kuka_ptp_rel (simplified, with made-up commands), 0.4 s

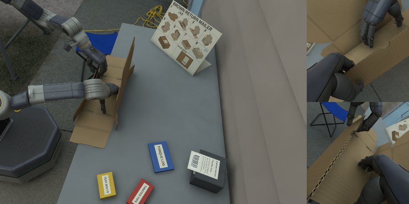R joints 15 68 -68 42 93 -65 -75, 632 -44 835, 16 1 -99, 4 100 2, 96, tips 16 -12 122, 22 105 124, 3 106 125, -12 107 122, -28 104 103. L joints 37 41 -66 97 25 -75 33, 539 99 851, 2 -13 -99, -99 13 -4, 3, tips 15 -40 121, 20 -59 124, 4 -57 123, -12 -59 122, -28 -61 109. Torso joints 539. Base. Camera 793 -675 1663, 4 63 -77, 98 12 15

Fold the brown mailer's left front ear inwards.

R: GRIP(88.3)
L: PTP_REL {A1 0.00, A2 0.02, A3 0.05, A4 0.02, A5 0.03, A6 -0.05, A7 -0.03}
L: GRIP(9.1)
L: SET_thumb({thumb_x -1.1, thumb_y 10.2, thumb_z 3.4})
L: SET_index({index_x 0.6, index_y -5.0, index_z 1.7})
L: SET_middle({middle_x 0.0, middle_y -2.8, middle_z 1.0})
L: SET_ring({ring_x 0.0, ring_y 1.5, ring_z 0.0})
L: SET_little({little_x 0.2, little_y 1.5, little_z 0.0})
